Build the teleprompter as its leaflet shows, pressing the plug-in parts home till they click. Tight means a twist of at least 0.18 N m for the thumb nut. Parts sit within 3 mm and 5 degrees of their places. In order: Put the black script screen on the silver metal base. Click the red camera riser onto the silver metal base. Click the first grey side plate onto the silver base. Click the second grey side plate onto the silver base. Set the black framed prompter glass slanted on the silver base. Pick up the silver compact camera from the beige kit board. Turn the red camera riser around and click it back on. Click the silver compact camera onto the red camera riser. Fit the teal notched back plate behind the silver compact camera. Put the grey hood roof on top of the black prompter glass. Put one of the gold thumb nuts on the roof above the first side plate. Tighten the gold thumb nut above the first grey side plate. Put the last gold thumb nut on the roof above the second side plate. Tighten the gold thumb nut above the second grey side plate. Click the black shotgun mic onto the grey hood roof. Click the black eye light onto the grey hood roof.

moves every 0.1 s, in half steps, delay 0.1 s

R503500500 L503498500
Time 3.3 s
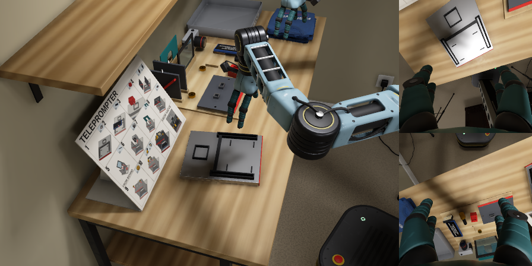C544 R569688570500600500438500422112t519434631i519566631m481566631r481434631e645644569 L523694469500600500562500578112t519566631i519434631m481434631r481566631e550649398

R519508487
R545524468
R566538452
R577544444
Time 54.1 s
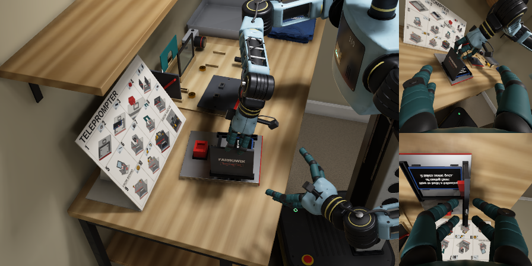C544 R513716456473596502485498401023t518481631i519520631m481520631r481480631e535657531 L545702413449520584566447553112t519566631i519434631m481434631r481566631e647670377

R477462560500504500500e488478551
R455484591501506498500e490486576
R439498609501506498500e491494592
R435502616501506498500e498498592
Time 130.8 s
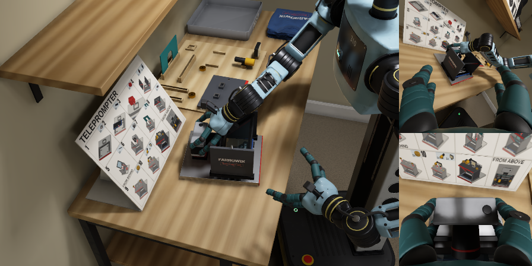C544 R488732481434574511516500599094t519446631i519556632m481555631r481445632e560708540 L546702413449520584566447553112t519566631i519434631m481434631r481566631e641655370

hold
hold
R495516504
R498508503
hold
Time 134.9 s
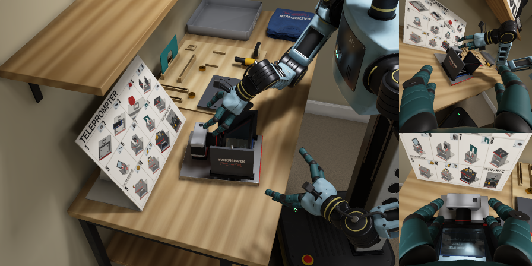C544 R498712481435575509513499599078t519454631i519548631m481548631r481450632e565710534 L545702413449520584566447553112t519566631i519434631m481434631r481566631e641655370

R478480585512476486500t500512500i500489500m500489500r500510500e480494559
R472482605516470484500t500512500i500489500m500488500r500510500e478490573
R467484619517466483500t500512500i500488500m500488500r500510500e479488581
R467488619517468483500t500512500i500488500m500488500r500511500e483486579
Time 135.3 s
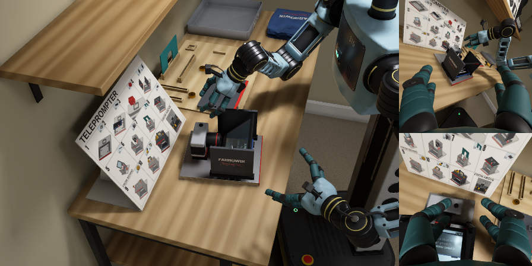C544 R494709497440580505496490599047t519470631i519534632m481533631r481463632e562709544 L545702413449520584566447553112t519566631i519434631m481434631r481566631e641655370

R470492611516470484500t500511500i500487500m500488500r500512500
R471494602515472486500t500506499i500488499m500488499r500513499
R473496596515474486500t500504499i500494499m500494499r500512499
R473498593515476489500t500502500i500495500m500495500r500507500
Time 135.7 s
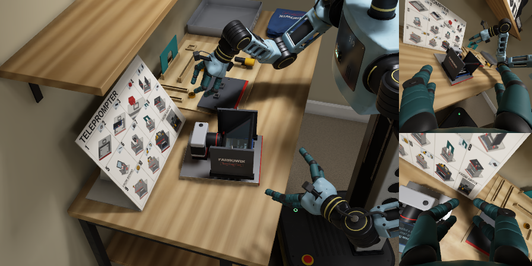C544 R488707516447585502476482595022t519482631i519520631m481520631r481477632e560707557 L545702413449520584566447553112t519566631i519434631m481434631r481566631e641655370

R474498592515476489500t500500501i500499500m500499500r500501499
R475500593514476490500t500505498i500490497m500491497r500508497
R474500595516476492500t500501500i500499500m500499500r500502500
R474502595515476493500e501474557
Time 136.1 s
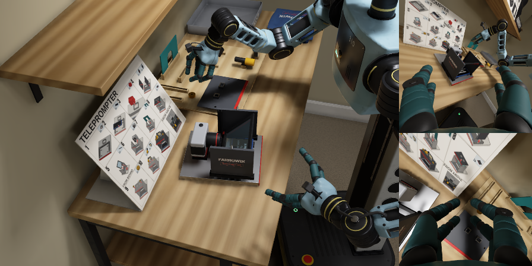C544 R483708533453588503460476588013t519485630i519514630m481515630r481483630e559704567 L545702413449520584566447553112t519566631i519434631m481434631r481566631e641655370

R474504592516478494500t500498501r500499501e502472556
R474506592516478494500
R474506592516478494500
R473506593515476496500
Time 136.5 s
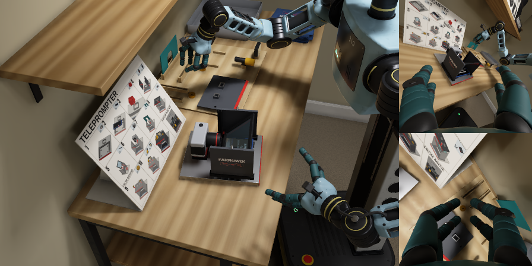C544 R478709549456590505447470579016t519484631i519516631m481516631r481483631e560699577 L545702413449520584566447553112t519566631i519434631m481434631r481566631e641655370

R474508592517476497500
R474508592516478499500
R474510592516478499500
R474510592516478499500
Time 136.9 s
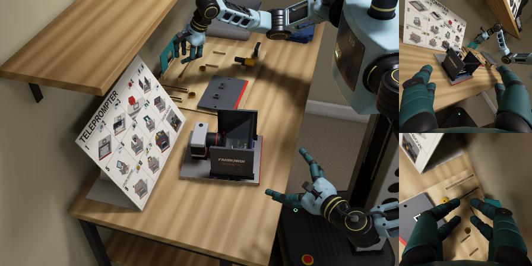C544 R473710565457590508435464567016t519483631i519516631m481516631r481483631e561695584 L545702413449520584566447553112t519566631i519434631m481434631r481566631e641655370

R474510592517478500500
R474510592517478500500
R474510592517478500500
R475510590517478500500
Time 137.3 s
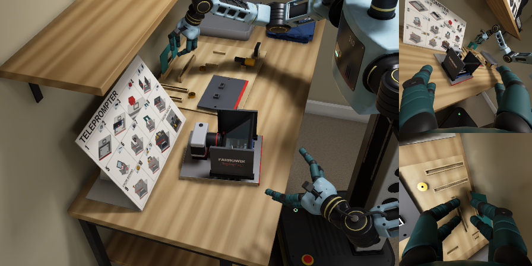C544 R469712580457590510427459555017t519483631i519516631m481516631r481483631e562691589 L545702413449520584566447553112t519566631i519434631m481434631r481566631e641655370

R475510590517478500500
R473510593518478498500
R474512592518478498500
R478514575514482500500
